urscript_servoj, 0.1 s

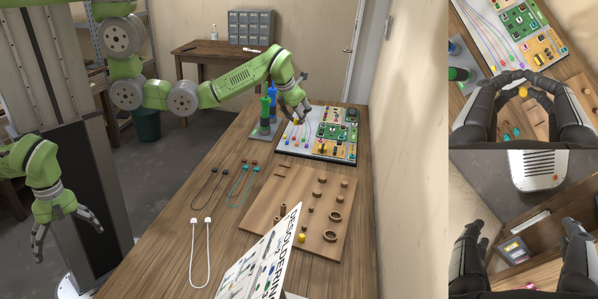R joints -15 -56 58 111 119 150 48, 272 -146 841, 0 0 -100, 9 100 0, 126, tips 18 -74 147, 18 74 147, -18 74 147, -18 -74 147. L joints 44 -3 72 49 124 114 -95, 423 631 966, 8 50 -86, 99 -14 0, 0, tips 18 6 144, 18 -6 143, -18 -14 146, -18 15 146. Torso joints 679. Base. Camera 959 -232 1427, -63 58 -51, 69 72 -3
servoj([-0.2582, -0.9759, 1.0174, 1.9387, 2.0684, 2.6143, 0.8402]) # right
rq_move(0) # right
set_thumb([0.018, -0.074, 0.147]) # right
set_index([0.018, 0.074, 0.147]) # right
set_middle([-0.018, 0.074, 0.147]) # right
set_ring([-0.018, -0.074, 0.147]) # right
servoj([0.7615, -0.0524, 1.2587, 0.8604, 2.1684, 1.9982, -1.6536]) # left
rq_move(255) # left
set_thumb([0.018, 0.006, 0.144]) # left
set_index([0.018, -0.006, 0.143]) # left
set_middle([-0.018, -0.014, 0.146]) # left
set_ring([-0.018, 0.015, 0.146]) # left
set_torso([0.679])
set_base([0.000, 0.000, 0.0000])

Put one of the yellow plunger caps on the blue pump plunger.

servoj([-0.2592, -0.9759, 1.0174, 1.9388, 2.0677, 2.6143, 0.8409]) # right
servoj([0.8645, -0.0198, 1.2860, 0.8310, 2.1714, 2.0313, -1.7337]) # left
rq_move(252) # left
set_thumb([0.018, 0.010, 0.145]) # left
set_index([0.018, -0.010, 0.144]) # left
set_middle([-0.018, -0.009, 0.144]) # left
set_ring([-0.018, 0.010, 0.144]) # left
set_base([0.000, 0.000, -0.0001])
